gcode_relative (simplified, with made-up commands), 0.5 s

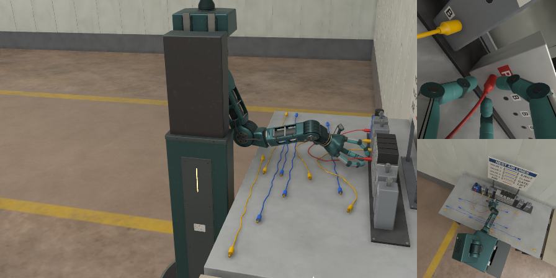R 99 -589 52, 0 -91 -41, -87 -20 46, 31, tips 0 -24 153, 21 12 153, -21 12 153. Base. Camera -1620 -495 874, 87 27 -40, 28 -96 -4

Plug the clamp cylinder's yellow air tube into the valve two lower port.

G91 G1 X0.0 Y12.9 Z7.8 A0.0 B0.0 C0.0 S30.6
